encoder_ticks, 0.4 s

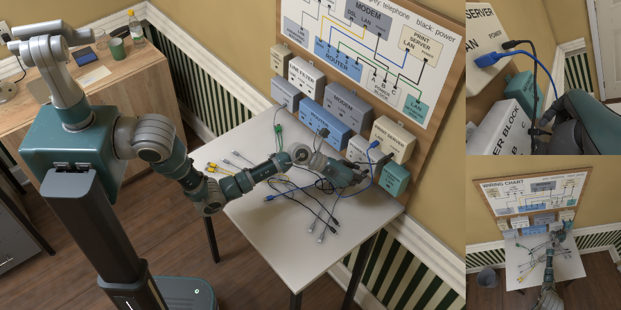R joints 7 13 63 88 -44 -51 116, 256 -746 123, 45 -72 -53, -84 -54 1, 10, tips 15 28 124, 15 64 125, 6 43 74, -10 41 66, -21 39 59. Torso joints 864. Base. Camera -626 -485 1248, 64 11 -76, 8 -99 -8
2128,2191,2761,3053,1552,1466,3371,10,15,28,124,15,64,125,6,43,74,-10,41,66,-21,39,59,864,0,0,2048

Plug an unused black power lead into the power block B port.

2040,2202,2746,3251,1707,1314,3157,8,15,31,124,15,62,125,6,43,74,-10,40,66,-21,39,59,865,0,0,2048
